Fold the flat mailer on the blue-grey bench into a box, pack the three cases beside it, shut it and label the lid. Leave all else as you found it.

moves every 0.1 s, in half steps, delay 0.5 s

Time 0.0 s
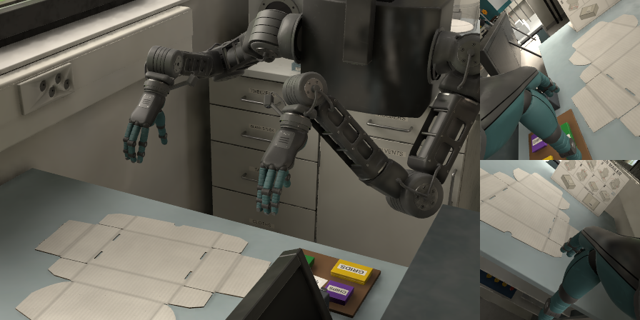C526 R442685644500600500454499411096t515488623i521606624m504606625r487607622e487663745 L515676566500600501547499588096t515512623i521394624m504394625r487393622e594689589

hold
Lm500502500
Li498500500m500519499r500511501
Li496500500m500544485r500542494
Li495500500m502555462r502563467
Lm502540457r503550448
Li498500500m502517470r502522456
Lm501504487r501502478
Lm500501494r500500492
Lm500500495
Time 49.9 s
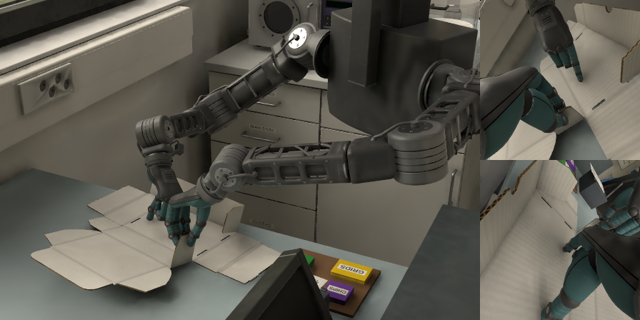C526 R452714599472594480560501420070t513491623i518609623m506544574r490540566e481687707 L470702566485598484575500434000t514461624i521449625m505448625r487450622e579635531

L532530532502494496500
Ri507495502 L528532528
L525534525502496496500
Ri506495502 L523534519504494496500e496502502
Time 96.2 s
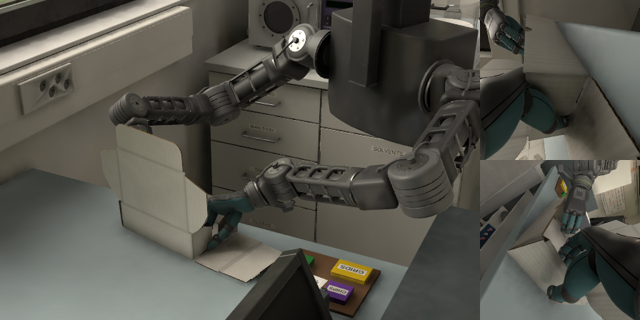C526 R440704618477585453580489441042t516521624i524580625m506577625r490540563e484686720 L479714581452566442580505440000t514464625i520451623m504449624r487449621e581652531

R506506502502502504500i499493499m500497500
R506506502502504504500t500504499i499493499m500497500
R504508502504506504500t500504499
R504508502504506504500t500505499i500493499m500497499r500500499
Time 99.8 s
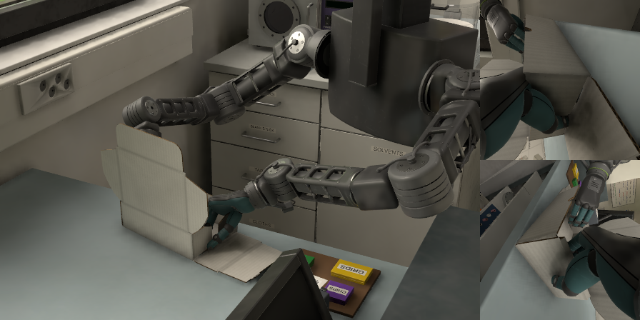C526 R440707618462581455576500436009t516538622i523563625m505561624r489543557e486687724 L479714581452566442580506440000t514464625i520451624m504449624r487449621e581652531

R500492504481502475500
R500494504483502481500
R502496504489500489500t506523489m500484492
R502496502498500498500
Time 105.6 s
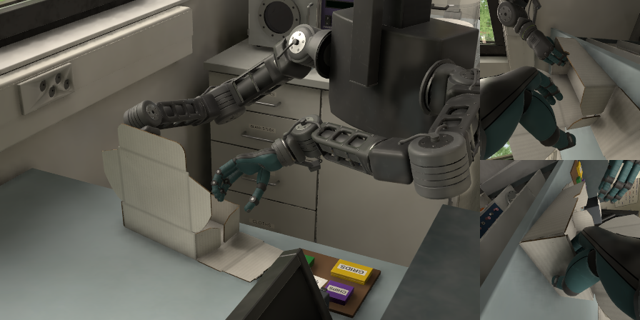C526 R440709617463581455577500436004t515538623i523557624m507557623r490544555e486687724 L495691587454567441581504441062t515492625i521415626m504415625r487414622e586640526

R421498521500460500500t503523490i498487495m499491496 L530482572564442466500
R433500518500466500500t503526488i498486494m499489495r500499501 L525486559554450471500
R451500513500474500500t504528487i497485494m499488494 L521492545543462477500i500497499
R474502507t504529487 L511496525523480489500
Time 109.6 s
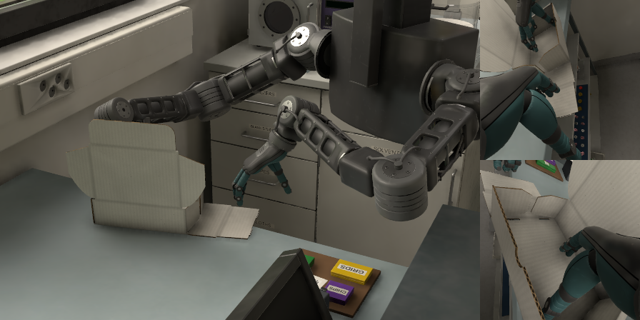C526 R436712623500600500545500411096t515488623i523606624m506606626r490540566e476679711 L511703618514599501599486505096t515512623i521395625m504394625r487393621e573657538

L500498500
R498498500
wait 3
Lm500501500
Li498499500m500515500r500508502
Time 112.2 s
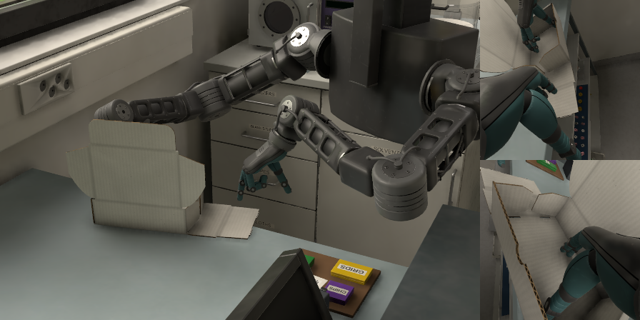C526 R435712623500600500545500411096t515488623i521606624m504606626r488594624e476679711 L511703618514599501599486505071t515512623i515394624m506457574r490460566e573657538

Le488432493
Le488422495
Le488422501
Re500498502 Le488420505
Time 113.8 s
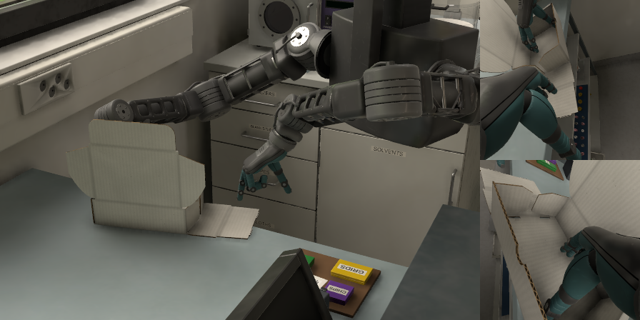C526 R435712623500600500545500411096t515488623i521606624m504606626r488606622e476679711 L511703618514599500599486505071t515512623i515394624m506457574r490460566e566607548

R500514500
R502524500
R502530500
R504536502
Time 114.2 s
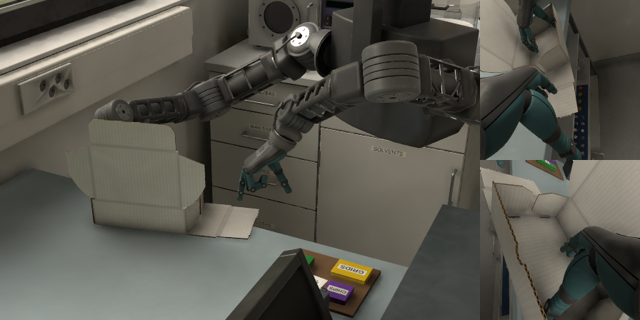C526 R435712623500600500545500411096t515488623i521606624m504606626r488606622e476679711 L511703618514599500599486505071t515512623i515394624m506457574r490460566e566605549

R506538502m497500501
R506538502 L504500498
Rm496501502
R506538504
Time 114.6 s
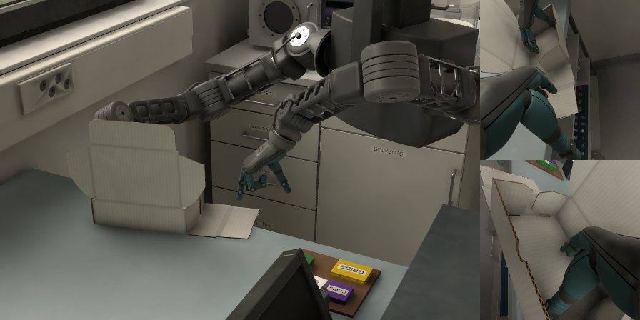C526 R435713623500600498545498411096t515488623i521606624m506606624r488606622e477680711 L511703619514599501599486505071t515512623i515394624m506457574r490460566e566605549

Rm495501503
Rt499502501
R506540502m494501503
hold
Rm493501503
Rt498502501
R506540502m492502503
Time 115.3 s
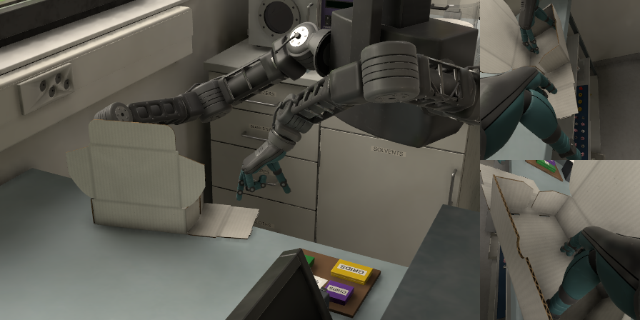C526 R435713622500600496546497411096t516487623i521606624m506606624r488606622e477680711 L511703618514599501599486505071t515512623i515394624m506457574r490460566e566605549

Rt498503501
R506540502m492502502
Rm492502501
R506538500m491501501
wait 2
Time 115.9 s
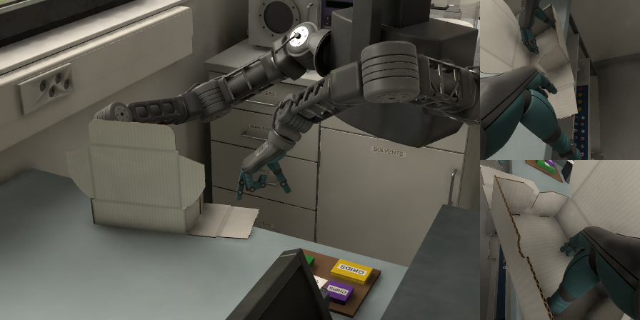C526 R435713623500600495546496411096t515488623i521606624m506606626r488606622e477680711 L511703619514599501599486505071t515512623i515394624m506457574r490460566e566605549

R506538500t498502500
hold
Rm496497502
Rm497496502
Rm498495502
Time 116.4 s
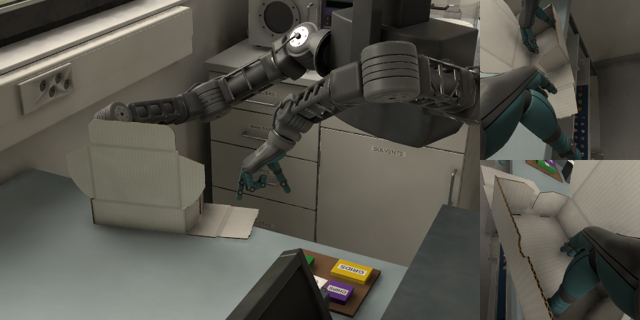C526 R435713622500600496546496411096t515488623i521606624m502609625r488606622e477680711 L511703618514599500599486505071t515512623i515394624m506457574r490460566e566605549

hold
Rt497504501m499494502
hold
R508538504t497506501m500493502
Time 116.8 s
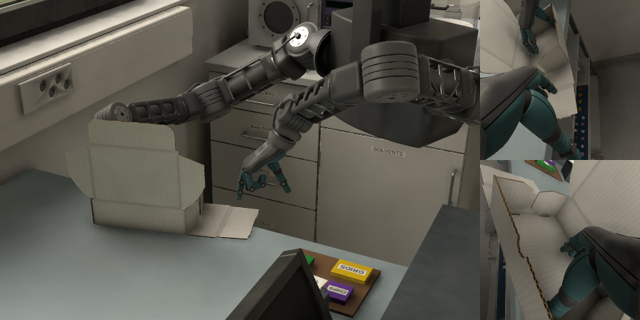C526 R435713622500600496545497411096t516486622i521606624m501609625r487606622e477680711 L511703618514599500599486505071t515512623i515394624m506457574r490460566e566605549

Rt497507502
Rt497508502m501493502
R508538504t497509502m501492503
Rm502491503
Rt497510502
Rt496510502m502489503
R510540505t496509502m502489504
Rt495508501m502488504 Lt500496501i499508502
R510540505t495507501m502487504 L504504498498500504500t500489501i499518498
Rt495506501 L504506496499500510500t500487501i500516497e501518490
Rt494505500m502485503 L504508494497498518500t500489498i500512490e503536478
L504508492495496524500t500490493i501511485e502550472
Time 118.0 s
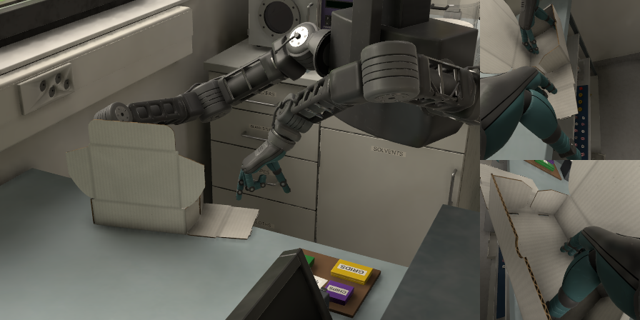C526 R434713622500600497544497410096t516487622i521606624m503610624r488606622e477680711 L510703618514599500599486505071t515512623i515394624m506457574r490460566e566605549

Rm502484504 L504510492494496526500t500488486i500504493e502552472
Rt494507501m502484504 L502512492494498526500t501489485i501503493e499542484
Rt493506501m502483504 L502512492496498526500t501492496i501505497m500500499r500500499e498534492
L502512492496496526500t500502502i501502496m500499500e497542488
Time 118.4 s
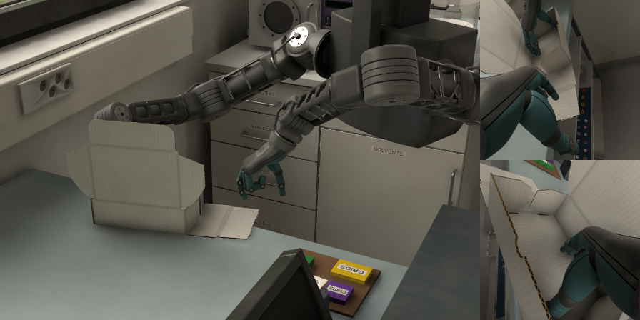C526 R434713622500600497544497410096t517487622i521606624m503610624r488606622e477680711 L509704617504600499600496506045t515497623i515416618m506457574r490460566e566609547

Rm501482503 L504514492496496526500t500500499i499500500m500499500e499558486
L502516494494498526500t500500495i500498500m500500501e497554490
Rt494507501 L502520494494498526500
Rm502482503 L502526496495498524500t500499497r500500501e494552500
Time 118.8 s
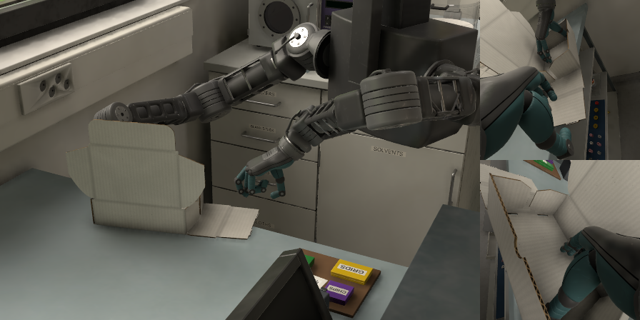C526 R434713622500600496544497410096t515487622i521606624m504609625r488606622e477680711 L508706615484599495598516508029t516484611i516423608m506457574r490460566e566618543

L502538498497498520500e498570496
Re504508496 L502548500497500516500e498570500
L504544502499500512500e500556502
Rm502481503 L504534504498500508500e502542500
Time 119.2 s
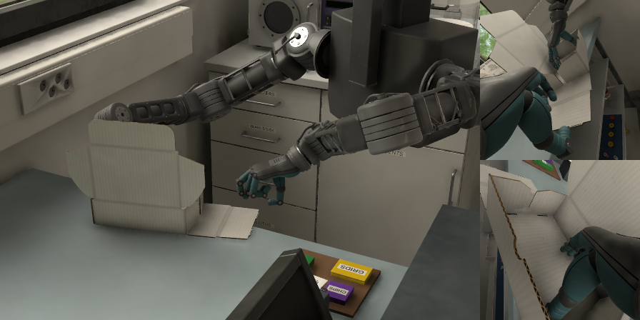C526 R434713622500600496544496410096t515486622i521606624m503608625r488606622e477680711 L507709613467594491594534509030t516484608i516422608m506456575r490460566e566629541

L506522502
hold
Rt495506501 L506502502500500500500
Rm502480503
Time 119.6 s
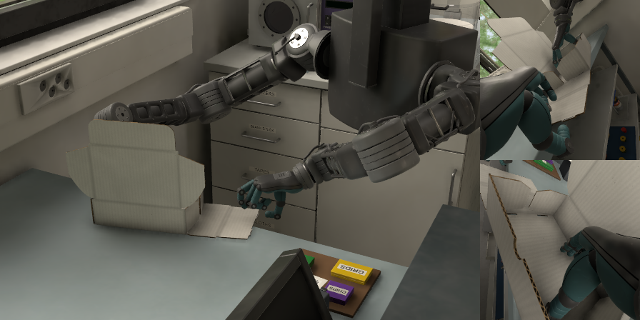C526 R434713622500600496544497410096t514487622i521606624m504608625r488606622e477681711 L506717613455589489589546509030t516484607i516422608m506456575r490460566e565642541

hold
Rt496506501
Rm502480503
hold
hold
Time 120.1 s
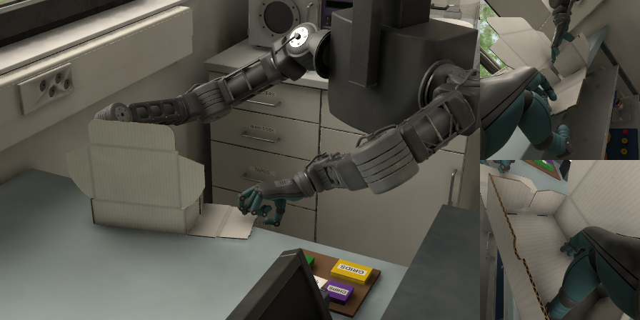C526 R434713621500600496544497410096t514487622i521606624m504607625r488606622e477681711 L506719613454588488588547509030t516484607i516422608m506456575r490460566e566645541

Rm502479503
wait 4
Rm502478503
hold
hold
Rt497506500
hold
Rm502477503
Rt496507501
hold
Rt498506501
hold
hold
Rt499506501m502477503
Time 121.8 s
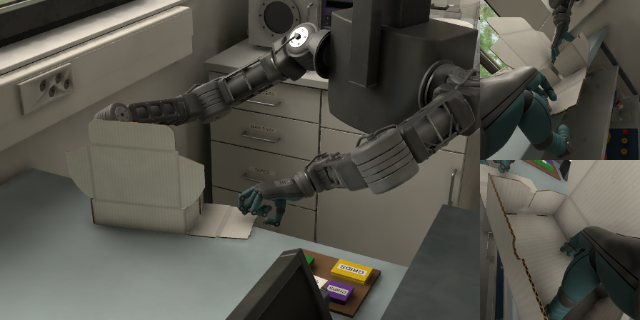C526 R434713621500600496544497410096t514487621i521606624m504607625r488606622e477681711 L506719613454588488588547509030t516484607i516422608m506456575r490460566e566645541

hold
hold
hold
hold
hold
hold
hold
Rt499506501m501477503
hold
hold
hold
hold
Rt500506501
hold
Rm501477502
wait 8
Rt500505501
hold
hold
Rt501506502m501477502
L500502506e502506498
L489504511e506524498
L481504513e506530500
L477502511
R509542514 L482498509
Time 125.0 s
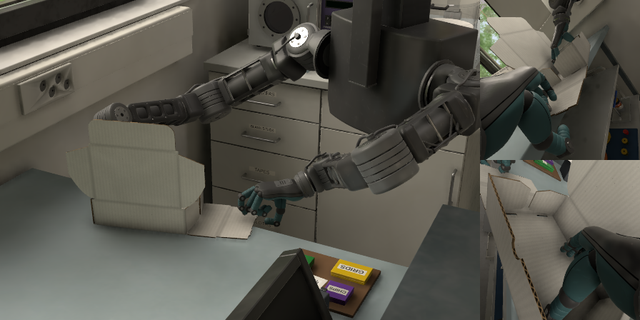C526 R434713621500600496545496411096t515487622i521606624m504606625r488606622e477681711 L506719612454588488588547509030t516484607i516422608m506456575r490460566e566645541

Rt501506501m501479502 L492490508
L500484506
Rt501505501 L502482502502500498500
Rm501481503 L502480502502500496500
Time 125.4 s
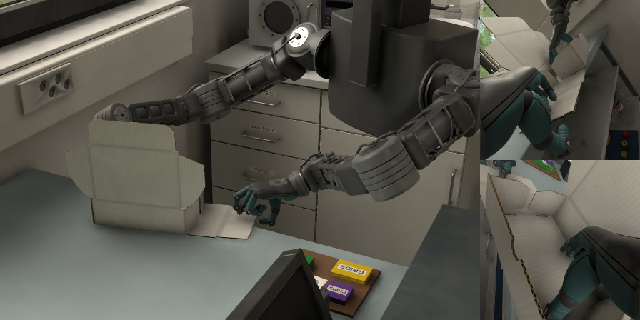C526 R434713621500600496545496411096t515487622i521606624m504605625r488606622e477681711 L500719614454588488588547509030t516484607i516422608m506456575r490460566e566650541

L504476502500500494500e500478496
Rm500484503 L502470504e498472496
Rm500485503 L496462504e498472498
L492452506e500472496
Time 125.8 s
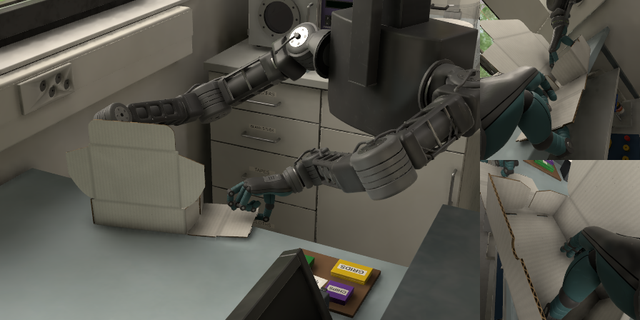C526 R434713621500600496545497411096t515487622i521606624m504603625r488606622e477680711 L499716615455588489588546509030t516484607i516422608m506456575r490460566e566648541

Rm500486504 L486444507500500498500e496464502
Rm500487504e502504498 L477440509498500496500e492458506
Re502506498 L465436512498500494500e487456513
R511544511m500488503 L455438515498500492500e485460515
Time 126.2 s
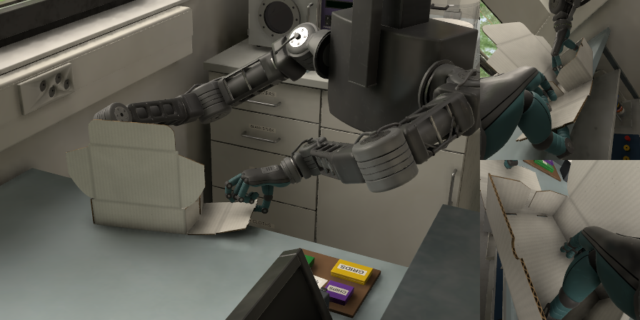C526 R434713621500600496545496411096t515487622i521606624m505603625r488606622e477681711 L498710615457589488589545509030t516484607i516422608m506456575r490460566e566643541

L445442513496500494500e478464527
Rm500489502 L437452516e476472529
Rm500490502 L433464518498498496500
L433478518500498492500
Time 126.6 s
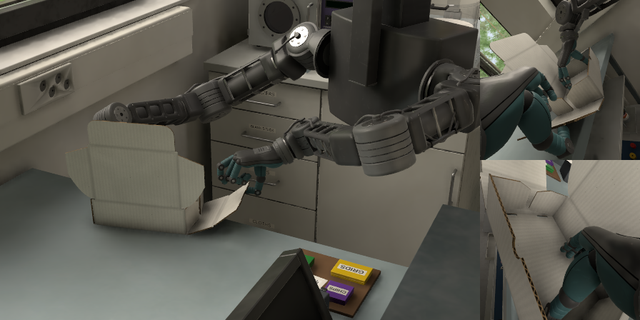C526 R434713621500600495545496411096t515488622i521606624m505603626r488606622e477680711 L492697616459590487590543508030t516484607i516422608m506456575r490460566e564635542

Rm499491502 L431488518501498488500
L437498516503500488500
Rm499492503 L451504513501500490500
Rt502503500m499492503 L480506507502498492500e489518515
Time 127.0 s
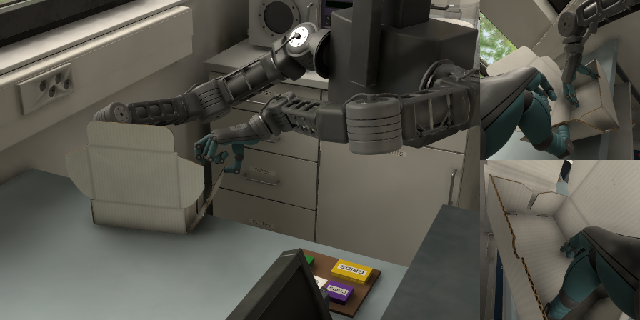C526 R434713621500600495545496411096t515488622i521606624m505603626r488606622e477680711 L477686619462591485592540508030t516484607i516422608m506456575r490460566e559629548

Rm499493503 L520502501e504522492
L560496495
Rm499493503 L588492491
L602492490500498498500t499507509i499492512
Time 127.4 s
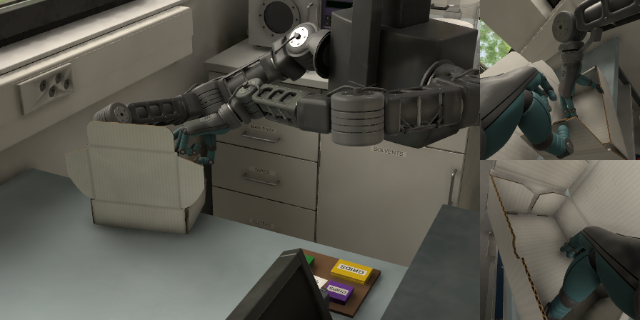C526 R434713621500600496545497411096t515489622i521606624m504604625r488606622e477680711 L464684622470594485595531509030t516484607i516422608m506456575r490460566e553629556

L608496490502492496500t499516517i499480518
Rm499494502 L608504492504482492500t497525514i500478513e521492475
L606512494505472486500t499520506e506498494
Rt503502501 L604516496507464484500t502511500i501493498e496508504
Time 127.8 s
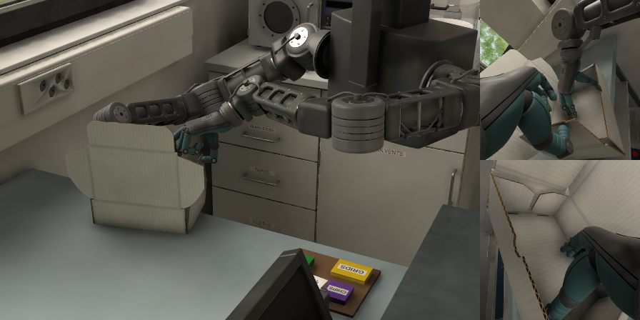C526 R434713622500600496545496411096t515489622i521606624m504605626r488606622e477681711 L473683622471595486595530510030t516484607i516422608m506456575r490460566e556632551

L602520496509460481500t502505499i500496499e492520506
Rm499495503 L598528496509462481500e491512513
L588542497507466484500e489484517
Rm499496503 L568554498505474488500e489476517
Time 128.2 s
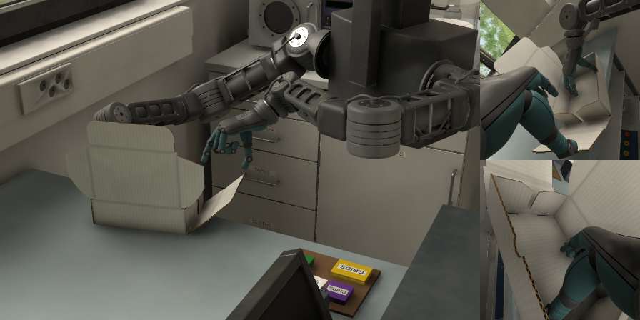C526 R434713622500600496545497411096t515489622i521606624m504605625r488606622e477680711 L497684619480597485594523525067t514509623i515398625m506456575r490460566e560631546

L538556500502486492500e489492513
Rm499496502 L514548499
Rm499497502 L506526502
hold
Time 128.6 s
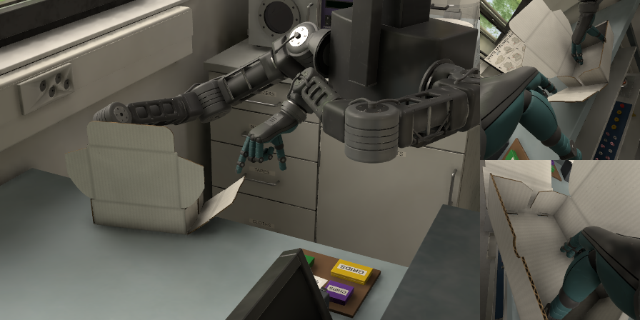C526 R434713622499600496545497411096t515489622i521606624m504605625r488606622e477680711 L514689619493599488587512547072t516513623i515394624m506456575r490460566e559632548

hold
hold
Rt503502500m498498502
L508502500
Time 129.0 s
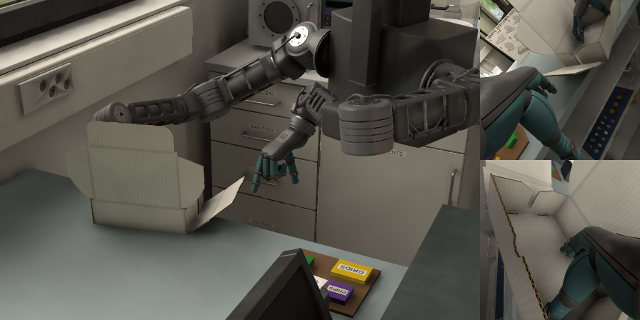C526 R434713622499600496545497411096t515490622i521606624m504605625r488606622e477680711 L518698619497599488584509553072t516513623i515394624m506456575r490460566e557632550

L512502501
hold
Rt504501501
Rm498498502
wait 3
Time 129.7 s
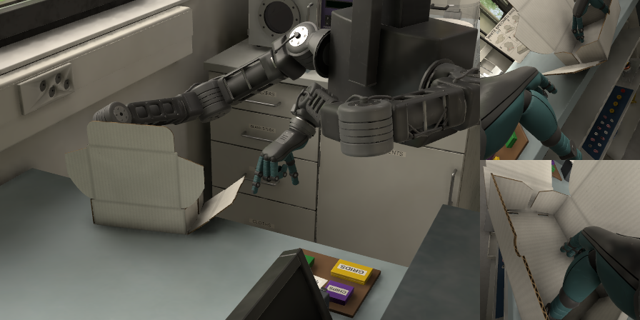C526 R434713622499600496545497411096t515490622i521606624m504606625r488606622e477680711 L519698619497599488584509553072t516513623i515394624m506456575r490460566e557632550

Rm498499502
hold
Rm498500502
hold
hold
Rm498500502
hold
Rt505501500m498501502
hold
hold
L508502500
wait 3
Rm498501501
hold
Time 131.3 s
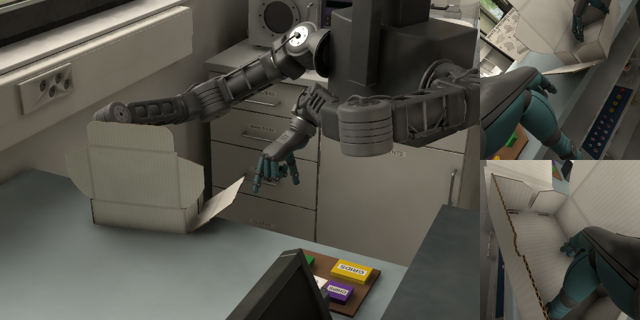C526 R434713622499600496546497411096t515491622i521606624m504606625r488606622e477680711 L519698619497599488584509553072t516513623i515394624m506456575r490460566e557632550

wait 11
Rt505501501
Rm497501502
hold
hold
hold
hold
hold
hold
hold
Rm497502501
hold
hold
Rt506501500
Rm498503501
hold
hold
Rm497502501
hold
hold
hold
Lm500500501
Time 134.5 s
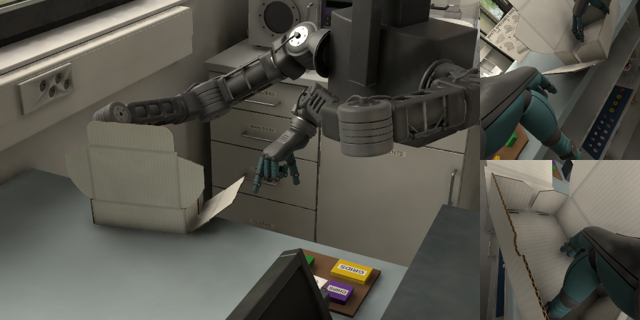C526 R434713622499600497546498411096t515491623i521606624m504606625r488606622e477680711 L519698619497599488584509553072t516513623i515394624m506456575r490460566e557632550

Li503500500m499498515
Li506500501m499485536
Rm497502502 Li507500501m500453546
Li505500500m501442532
Lm501459512
Lm501478501
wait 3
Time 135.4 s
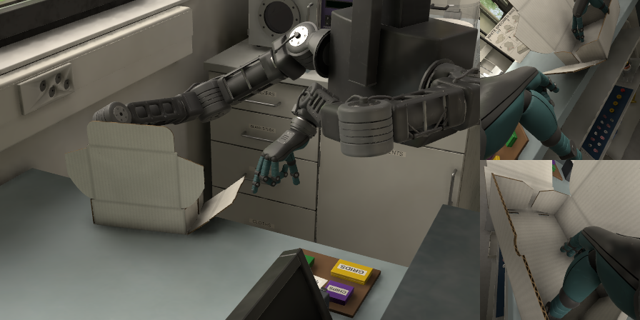C526 R434713622499600497546497411096t516491623i521606624m504606625r488606622e477680711 L519698619497599488584509553087t516513623i522394624m505427621r490460566e557632550

L484510495498502502500
Rm497502501 L461514490496508506500
L454504495493514510500
L456492501491518513500
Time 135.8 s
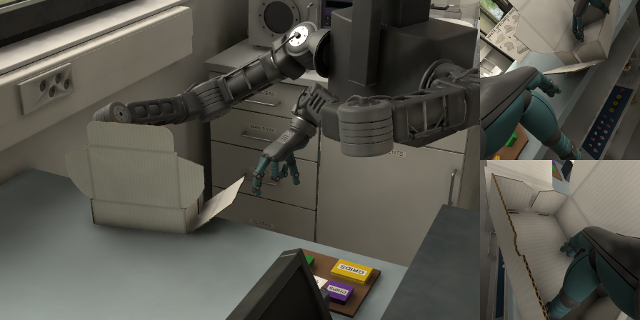C526 R434713622499600496546497411096t516491623i521606624m504606626r488606622e477680711 L519698619497599488584509553096t515513623i523398626m506394626r490460566e557632550

L454484503491522515500
L450480503493524514500t499497501i501498499m500503499e502472504
L446484501493524512500e504472500
L444488501495524510500t500495502i500501500m500505500
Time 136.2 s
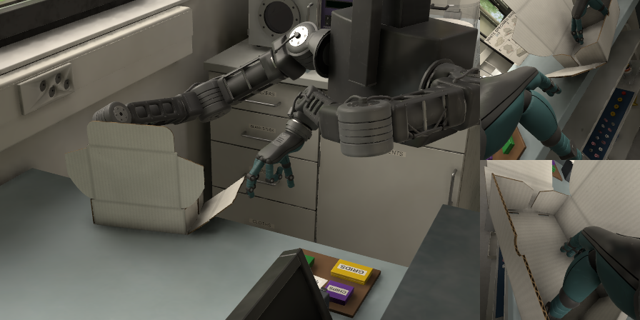C526 R434713622499600496546497411096t516491622i521606624m504606625r488606622e477680711 L512700617494599486586512549096t516513623i523398626m507394626r490460566e557631550

L440492501496524508500t500491502i500499500m500502501r500500499
L440496499498524506500t500484503i500501500m500504501r500500497
Rm497503501 L442498499498522502500t500475502i500506501m500508501e502494498
L446500501498520500500t501476501i500507501m500510500r500500497e500494500
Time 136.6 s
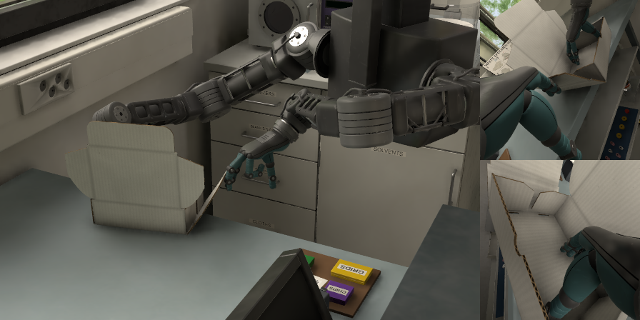C526 R434713622499600496546497411096t515491622i521606624m504606625r488606622e477680711 L500696618481596482591524534096t515511623i523400626m506396625r490460566e557626551

L452506503498518498500t501477498i500506501m500511500r500500497e494496508
L460514502496516498500t501486497i501501499m500508499r500500497
L472520500490514501500t501486495i501507496m500515497r500500497
L482528497486512501500t499521499i502493495m500501500r500500505
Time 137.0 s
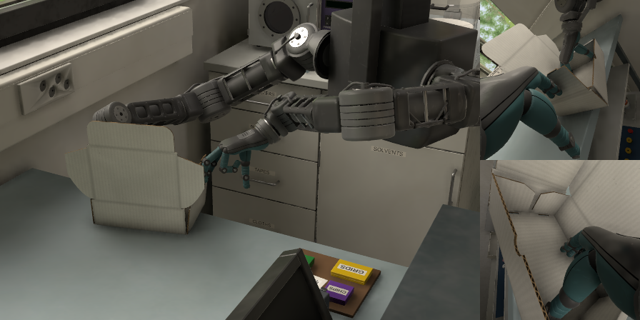C526 R434713622499600497546497411096t515491622i521606624m504606625r488606622e477680711 L486694618473595483594530516081t515499626i523405627m506400626r490460565e558625550

L490530495484512499500t499526500i503488494m500495500
L496530492482514497500t499511501i502498496m500504501
L498526492482514497500t500507499i502495497m500499500
L500522494482512495500t500499500i500501500m501500500
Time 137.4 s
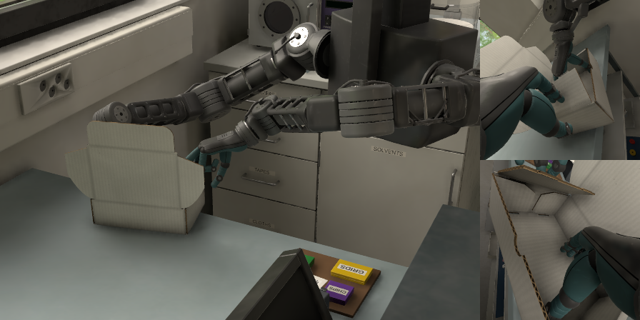C526 R434713622499600497546497411096t515491622i521606624m504606625r488606622e477680711 L475695618471594484595530503040t516472625i522420629m506413625r490460561e556625552

L504522494481510491500t500502500i499501502m500498500
L506518494481508489500t500498500i499504503e491498515
L508516494481506489500t500491500i499508502m500504500r500500499e494508506
L510514495483506489500r500500498e494510506
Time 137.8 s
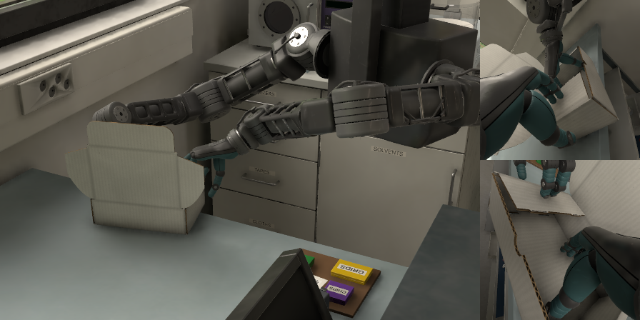C526 R434713622499600497546497411096t515491623i521606624m504607625r488606622e477680711 L471700617468591474595530488057t515488625i525415623m506418625r490460566e555625555

L510514495483504489500r500500497e496516502
L510512495483504489500e494522504
Rt506500500 L512512497483502491500r500500498e492520508
Rm498502501 L510510495485498491500e491516513
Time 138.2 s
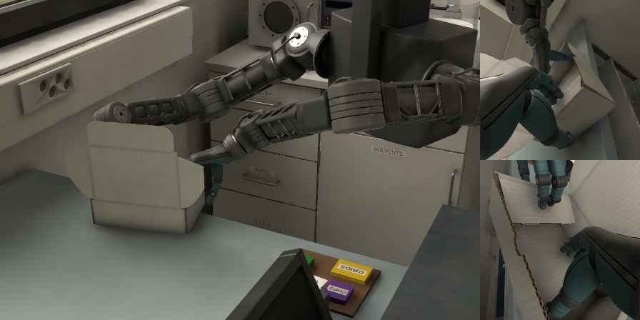C526 R434713622499600497546497411096t515491623i521606624m504607625r488606622e477680711 L470703615471589465595523479059t515489625i524414625m506416625r490460566e553625557

L510510495486496493500e491518513
L508508498486496497500e489516517
L508508500488498497500e493520510
L508510500494496496500t500496499i500508499m500505499e496524504
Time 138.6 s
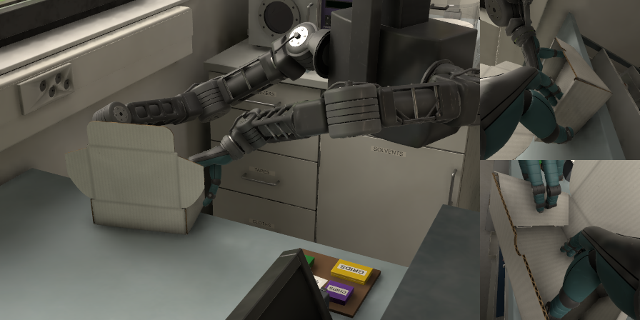C526 R434713622499600497546497411096t516491623i521606624m504607625r488606622e477680711 L470705614475586455595513473048t515481625i524417625m507419625r490460563e552629559

Rm497501501 L508510500498496496500e498520502
L508510500498496494500t500496499e498522502
L508510500498496492500t500497500i500507500m500503500e498520502
L508510502500494492500e498520504
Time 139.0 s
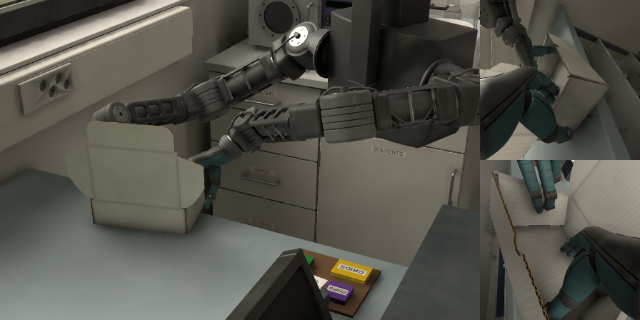C526 R434713622499600497546498411096t516491622i521606624m504607625r488606622e477680711 L470705614479582446596508474048t515481625i523417625m507419625r490460562e550632561

Rt505500500 L508510502500494494500t500498500i500506500m500503500e498524504
Rm497501502 L508510500500496494500t500497499i500506500m500503500e498524504
L508512500t500495499i500506500m500504500e500526502
L506514500t500494499i500506500m500504500r500499499e502526500
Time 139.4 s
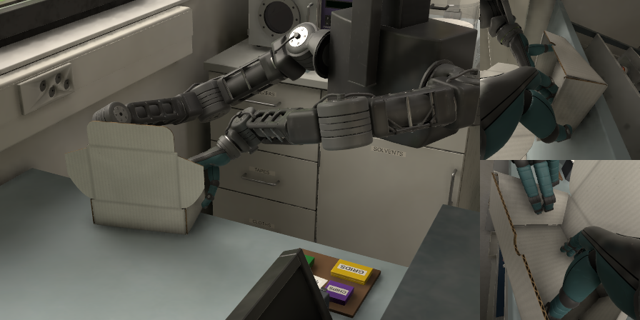C526 R434713622499600497546498411096t516491622i521606624m504607625r488606622e477680711 L470706614482581444597504476039t515477624i524422625m507424624r490460562e549636562

Rt504500501 L510514499t500494499i500506499m500504499e502524500
L514510497500500500500t500493499i500507499m499504499e504522496
L516506497500500504500t500494499i499508499m499504499r500500499e509522487
L516504497500500506500t501494499i499509499m500505499e509520487
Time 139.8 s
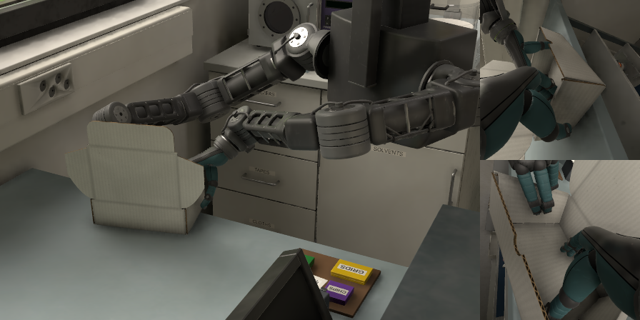C526 R434713622499600497546498411096t516491622i521606624m504607625r488606622e477680711 L470707614487581443598500479032t515474623i523426625m507428624r490460562e549641562

Lt501494499i499510499m500506499e504512496
Lt501493498i499511498m500507498r500500499
Rt503500500 Lt501493498i499512497m500508498
Lt501492497i499512497
